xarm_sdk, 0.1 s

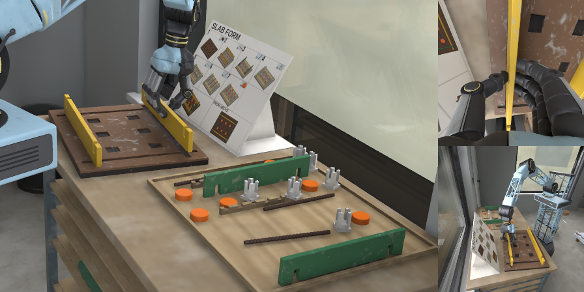R 806 266 885, -11 5 -99, -90 42 12, 5, tips 0 -15 175, 30 14 178, 0 14 177, -30 14 177. Camera -492 -1059 1556, 70 60 -39, 67 -74 6
arm.set_servo_cartesian([806.1, 265.6, 885.1, 173.2, -0.2, -114.8])
arm.set_gripper_position(30)
arm.move_thumb(0.0, -15.0, 174.9)
arm.move_index(30.3, 13.6, 177.6)
arm.move_middle(0.0, 13.6, 177.4)
arm.move_ring(-30.3, 13.7, 177.3)

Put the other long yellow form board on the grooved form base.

arm.set_servo_cartesian([805.7, 266.9, 884.4, 174.4, 0.1, -114.8])
arm.set_gripper_position(0)
arm.move_thumb(0.0, 16.1, 156.9)
arm.move_index(30.3, -5.2, 168.8)
arm.move_middle(0.0, -4.7, 169.7)
arm.move_ring(-30.3, -4.2, 169.3)
